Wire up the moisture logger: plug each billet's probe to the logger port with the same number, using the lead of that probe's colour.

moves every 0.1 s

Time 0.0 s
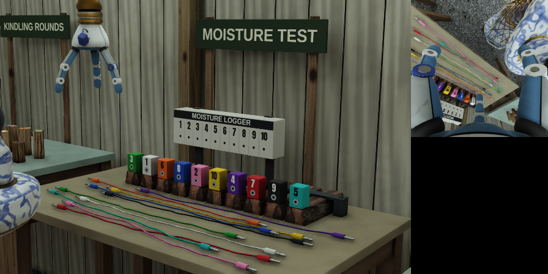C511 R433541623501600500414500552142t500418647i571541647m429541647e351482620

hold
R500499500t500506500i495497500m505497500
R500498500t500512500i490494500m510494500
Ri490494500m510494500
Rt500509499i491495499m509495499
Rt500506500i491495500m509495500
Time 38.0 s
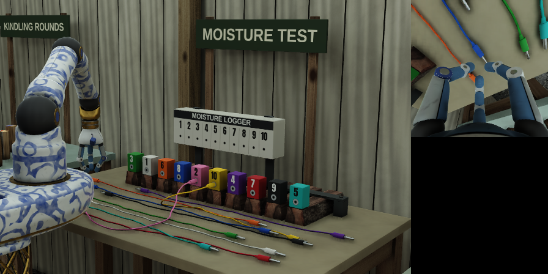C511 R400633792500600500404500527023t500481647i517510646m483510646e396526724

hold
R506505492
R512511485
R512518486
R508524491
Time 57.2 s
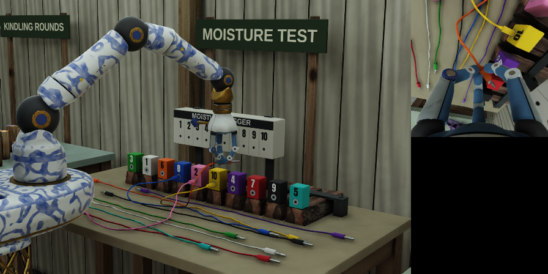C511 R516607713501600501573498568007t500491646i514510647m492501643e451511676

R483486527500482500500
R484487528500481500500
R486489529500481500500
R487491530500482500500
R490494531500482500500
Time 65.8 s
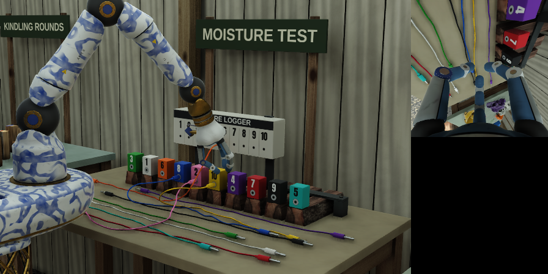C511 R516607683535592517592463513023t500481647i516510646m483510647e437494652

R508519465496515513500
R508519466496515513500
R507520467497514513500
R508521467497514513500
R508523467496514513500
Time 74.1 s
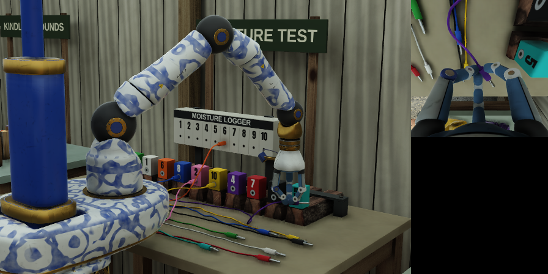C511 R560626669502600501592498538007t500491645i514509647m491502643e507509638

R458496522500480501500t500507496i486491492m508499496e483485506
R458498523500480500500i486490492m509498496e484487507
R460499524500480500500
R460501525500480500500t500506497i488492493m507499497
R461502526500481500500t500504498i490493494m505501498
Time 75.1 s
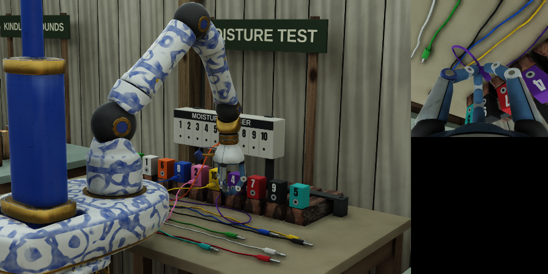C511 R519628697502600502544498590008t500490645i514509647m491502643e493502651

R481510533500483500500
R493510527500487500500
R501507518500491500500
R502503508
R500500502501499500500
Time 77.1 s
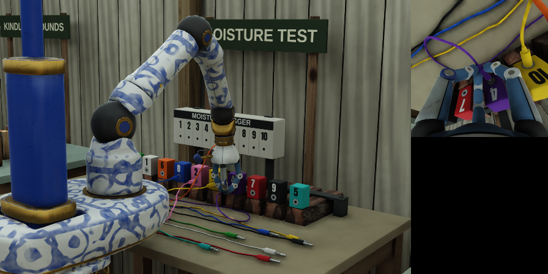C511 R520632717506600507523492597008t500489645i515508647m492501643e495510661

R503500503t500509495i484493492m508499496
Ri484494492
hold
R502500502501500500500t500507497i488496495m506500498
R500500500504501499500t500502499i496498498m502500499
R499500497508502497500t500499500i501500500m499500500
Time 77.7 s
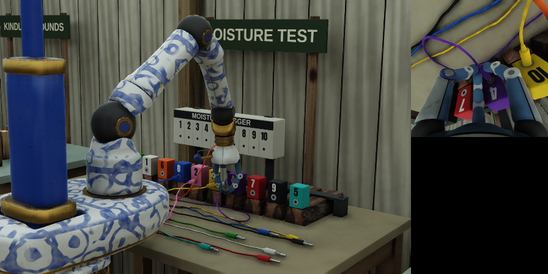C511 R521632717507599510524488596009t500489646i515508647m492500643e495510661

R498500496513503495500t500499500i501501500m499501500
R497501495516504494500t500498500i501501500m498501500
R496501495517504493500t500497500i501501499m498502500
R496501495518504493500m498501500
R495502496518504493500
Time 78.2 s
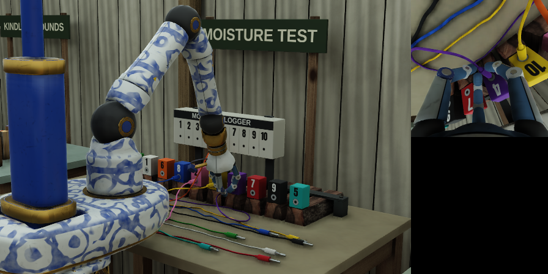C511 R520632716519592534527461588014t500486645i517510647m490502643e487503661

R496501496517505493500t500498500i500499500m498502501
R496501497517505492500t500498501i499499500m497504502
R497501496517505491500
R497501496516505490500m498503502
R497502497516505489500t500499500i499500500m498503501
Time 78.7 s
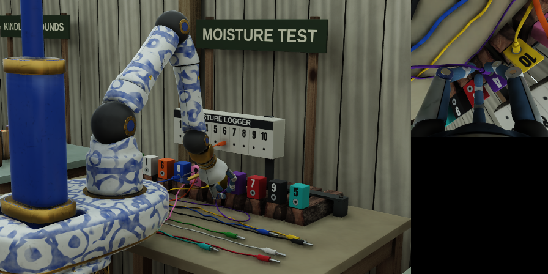C511 R518632714537572559525431568017t500483646i516509646m486506645e479506671

R497502497516505489500t500499500
R497502497515505490500m498502501
R497501499510503493500
Rm499501501
Rt500499500
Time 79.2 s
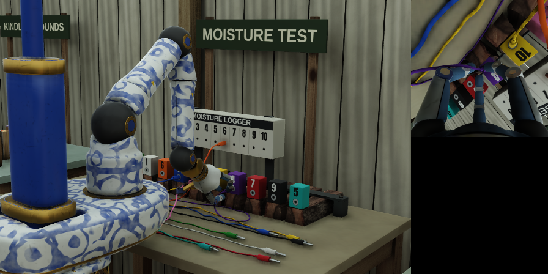C511 R517633713549556567519418554020t500483646i516509646m484508647e481517680

hold
R500501500501500499500t500502500i498499500m503499500
R498502499506502495500t500504500i496498500m505498500
R497502499511504491500e501533521
R496503498514504489500t500504500i496498500m505497500
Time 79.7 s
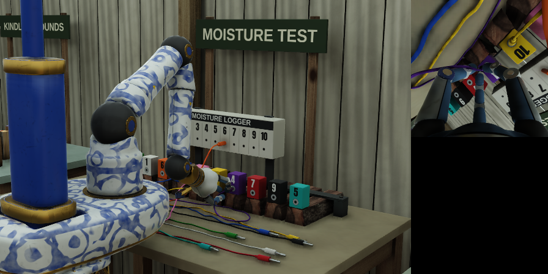C511 R517633713555544571514412545012t500486646i513507647m488507647e482523684

R496502498514504488500t500504500i496498500m504498500
R500501501509502492500t500504501i496498500
R504500505t500507497i490494495m510494494
R506499507t500501500i498499500m501499500
R507499508t500501500
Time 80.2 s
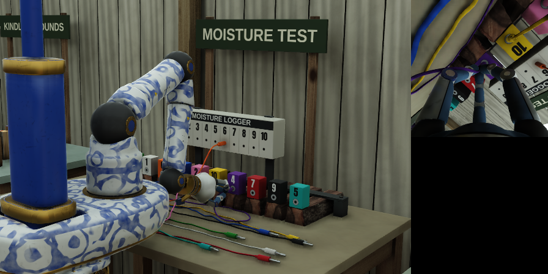C511 R517633714561532573506407535003t500489646i509504646m493503645e483535689

R509499511t500501500i499500500m499501501
R511500514t500507497i492496496m506497497
R511501514t500512494i486492492m511495494
R511501514i486493492m510495495
hold
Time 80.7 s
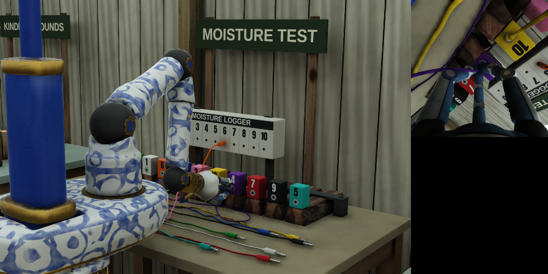C511 R520632716561531573506407535003t500488647i511503646m495500643e483533689

Ri485494492
Rt500514493i483494491m511496495
Rt500515492i482493490m512495494
hold
R505503506t500510495i487496494m505499498
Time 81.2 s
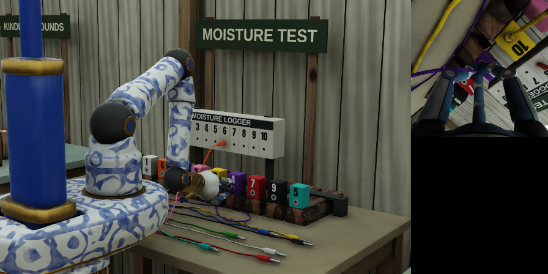C511 R520632716560531573506407535001t500488647i511503646m497500642e483533689

R500503500t500500498i497502499m495505503
R499501494498501502500t500493499i505506500m487509504
R499497487495501504500t500492500i506506501m486509504
R500487483491501507500t500491501i507505501m488507503
R501479485488501510500t500496500i504503501m495503501
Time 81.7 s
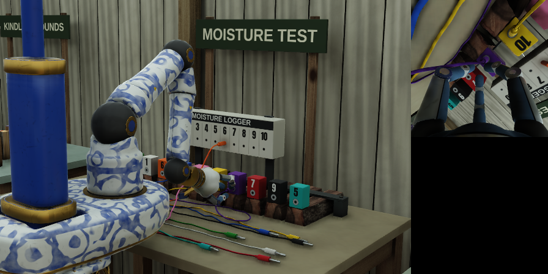C511 R520631712559539571511410541020t500481647i515509646m485509646e483526686

R505474490491504511500t500499500i501501500
R511474494495508511500t500501500
R517478490497512511500
R520484481497513512500
R519490474497514513500
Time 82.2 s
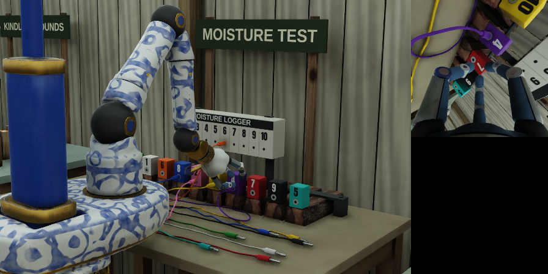C511 R527619703558560556539420545023t500481647i517510646m483510646e477503668

R518495471497514513500
R514499469497514513500
R511501468497514512500
R507502468497513512500
R505503469497513513500
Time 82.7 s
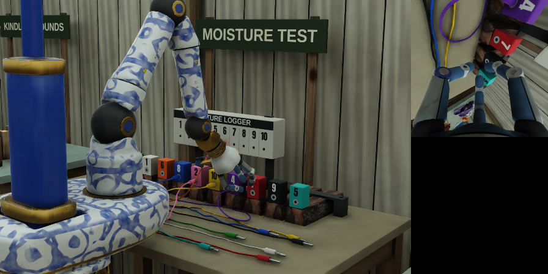C511 R532619687554575539566434536023t500481647i517510646m483510646e478495655

R505503471497514513500
R507504474496514512500
R510505479496514512500
R513505483497514513500
R514505484497513513500
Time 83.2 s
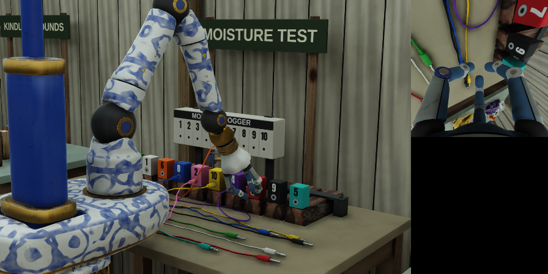C511 R537622674543588522586453519023t500481647i517510646m483510646e480493647

R514505485497513512500
R514506486497514512500
R514507486497514512500
R514507486497513512500
R514507487497513512500
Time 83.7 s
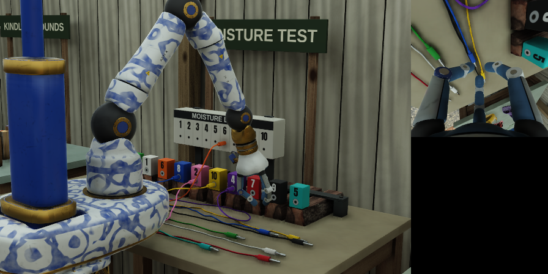C511 R544626666526596509597474498023t500481647i517510646m483510646e488495644

R513507488498514513500
R512508489498514513500
R511510489497513512500
R511510490497513511500
R508509493498511509500
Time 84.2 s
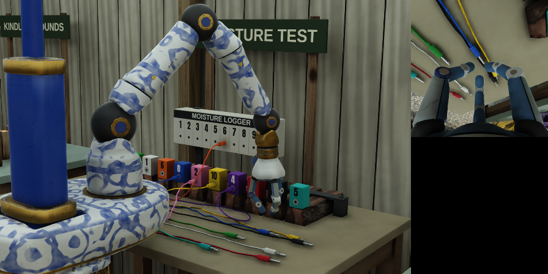C511 R549631661505600501597495475023t500481647i517510646m483510646e498503644

R505508496498508507500
R502505499499504504500
hold
hold
hold
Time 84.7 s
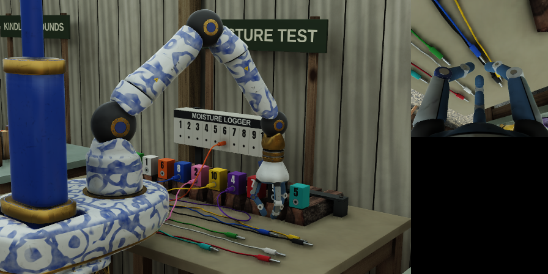C511 R550633660500600500595500470023t500481647i517510646m483510646e501506645

R491504505500499500500
R482510510
R482518510500498500500
R488525507
R494526504500499500500
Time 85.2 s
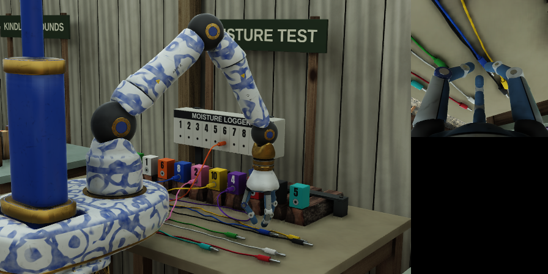C511 R543642664500600500596500472023t500481647i517510646m483510646e502509649

R496522502500499500500
R498516501
R500512500
R500507500i500499500
hold
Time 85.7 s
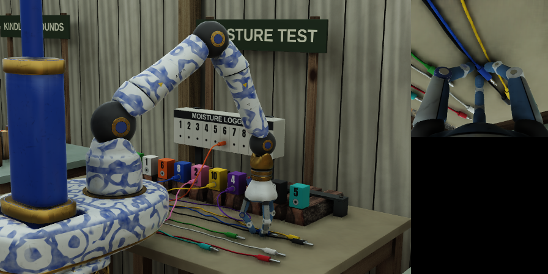C511 R542647664500600500596500473022t500481646i516510646m483510646e505513651

R500503500500499500500
hold
R500503500500500500500i500499501
Rt500502501i499499501m502499501
Rt500504500i497498500m504498500
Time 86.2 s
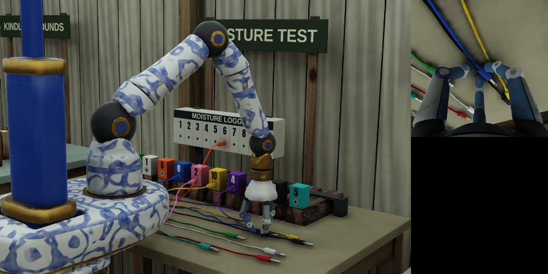C511 R542647664500600500596500474022t500481647i516510647m483509647e505513651

Rt500505500i496497500
Rt500506500i496497500m505497500
Rt500506500i500499500m505497500
Rt500502499i499499499m501499499
Rt500507497i493495497m507496497
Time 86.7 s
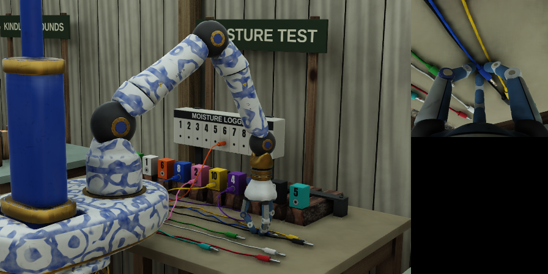C511 R542647664500600500596501474017t500484647i515509647m486508647e505513650

Rt500511494i486491493m512493493
Rt500514494i483490492m516491492
Rm515492492
hold
R500501499
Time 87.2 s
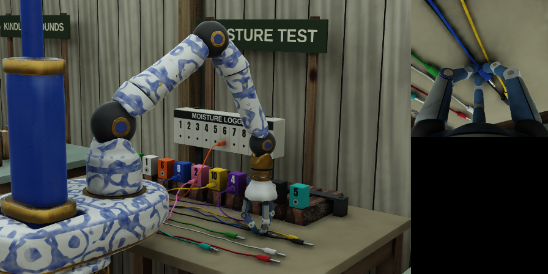C511 R542647664500600500596500474011t500488646i514508646m488504646e505513651

R500498499
R500492500500496500500
R499483501500491500500t500507497i487491493m509499496
R497473504500486500500t500505498i489492494m507501498
R495466508500482500500
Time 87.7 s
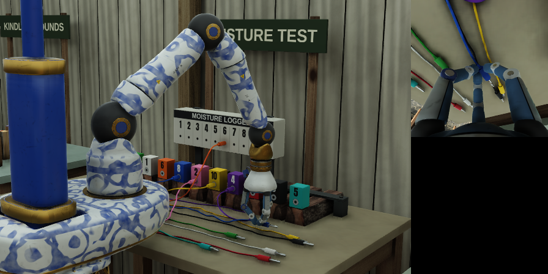C511 R542641665500600500599500485008t500489646i513509647m491501644e502509649

R493465513500481500500m507500497e481478491
R491466516499481500500t500507497i487491493m508499496e481481492
R489468519499480500500t500508496i486490492m510499495e481483495
R488470522500480500500t500509495i485489491m511498494
R488473524500480500500
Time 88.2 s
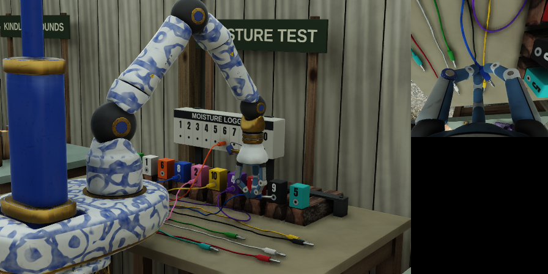C511 R536622675501600500597499524007t500490646i513509647m492501644e492498645

R487475525500481500500
R487477527500481500500i484489491
R487478529500480500500
R487479530500480500500
R487481531500481500500
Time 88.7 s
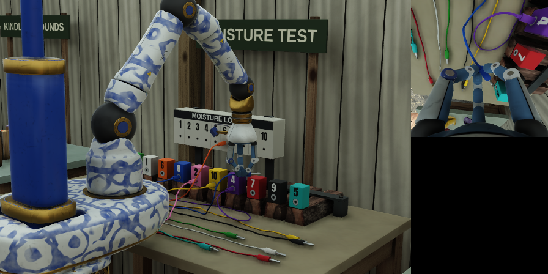C511 R529610690502600500582498557007t500490646i513509647m492500644e484494646

R487482532500481500500
R487484533500480500500
R488486533500480500500
R489487535500481500500
R491489536500481500500
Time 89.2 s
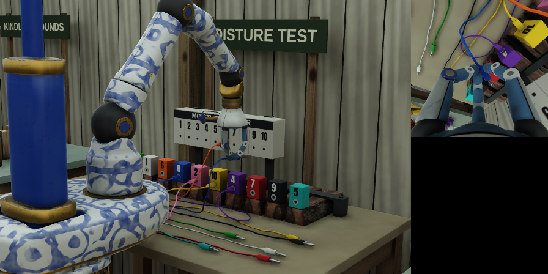C511 R523602708502600501556498582007t500490645i513509647m492500644e482495650

R494492537501480500500
R497495538501480500500
R501498536500481500500
R505501529500485500500
R507503520501489500500
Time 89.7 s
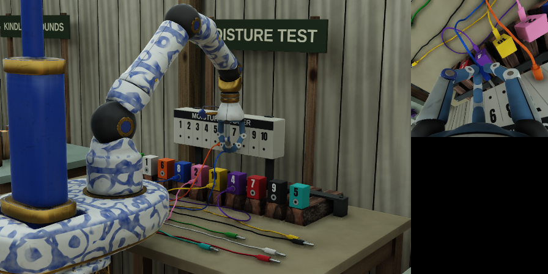C511 R523600726501600501528498596007t500490645i513509647m492500644e487502659

R505502510501494500500
hold
R500500500
Rt500508496m511499495
hold
R501500500
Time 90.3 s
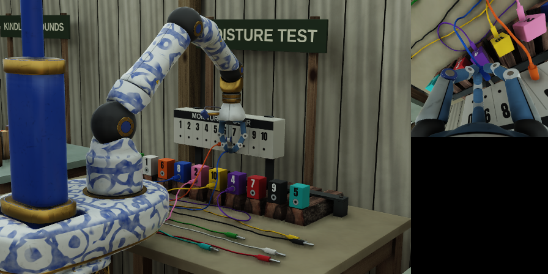C511 R524601727501600502524498597007t500490646i513509647m492501644e488504661

R502498503501498499500
R503496507501497499500
R504497509501498499500
R505499508
R506500507
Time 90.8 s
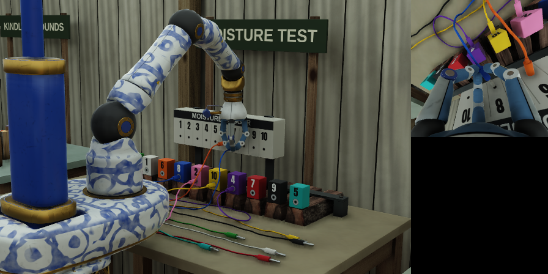C511 R526600731503600503521496598007t500490646i513509647m492501644e489506662

R506500506501500499500
R504500505505500496500
R502500503508500493500
R503500503506500495500
R504500506
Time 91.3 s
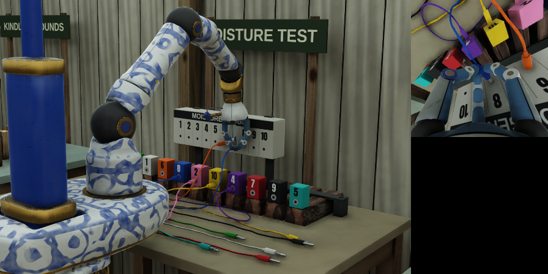C511 R529600733509599511521487597007t500490646i513509648m492500644e488504661

R506500507
R506499507
R505500506
hold
R502500502501500499500
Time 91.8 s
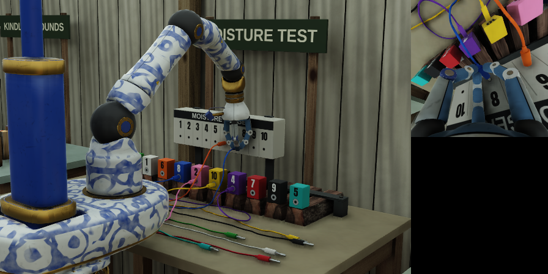C511 R530600735509599511521488597007t500489646i514508647m492499644e489506663

hold
hold
R501500500504501499500t500508496i487493493m508499496
R499501498508502497500t500503499i496498498m503500499
R498501496512503496500t500499500i501500500m499500500
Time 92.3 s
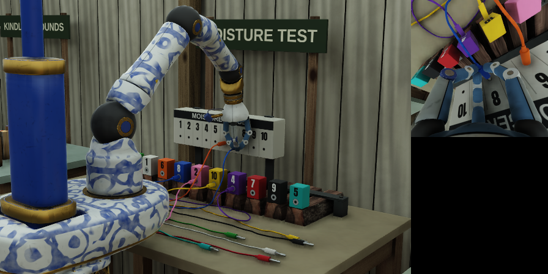C511 R530600735512598518522479595008t500489646i514509648m492499644e488503660

R498501496515503495500t500498500i501500500m499501500
R497502495517504494500t500497500i501500500m498501500
R496502495517505494500t500497500i501500499m498501500
R496501495517505494500t500496500i503501499m497502500
R496501496517504493500
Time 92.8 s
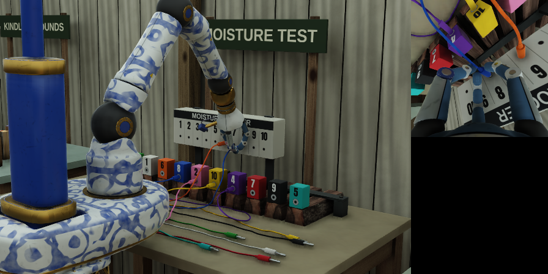C511 R529601733525586544526450583015t500484646i517510647m489501644e482495651

R496502496516504492500i501501500m497502500
R495502496516505492500i499499500m497504501
R496501497516505492500t500499501i498499500m497505502
R496501497516505491500m498505502
R497501497516505490500m498504501
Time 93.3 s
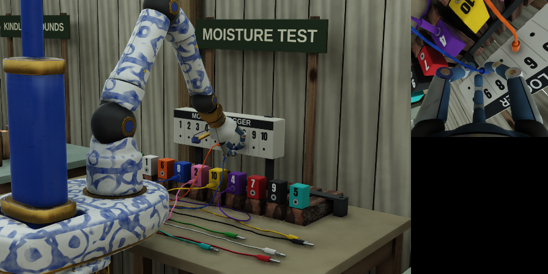C511 R527601732542565563522425562019t500482647i517509647m485507646e473493655

R497501497514505490500m499503501
R499501498509503494500
hold
hold
R500500500
hold
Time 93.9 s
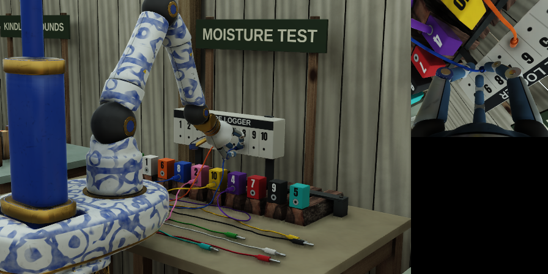C511 R526601731549555568518417553020t500482647i516509647m485509647e472495659

R500500500501501499500t500504500i497498500m502499500
R499501499506502495500t500506500i495497500m504498500
R497503497511504491500i495497500
R496504497513504489500t500505499i494497499m504497500
R497503498513504489500t500503500m504497500
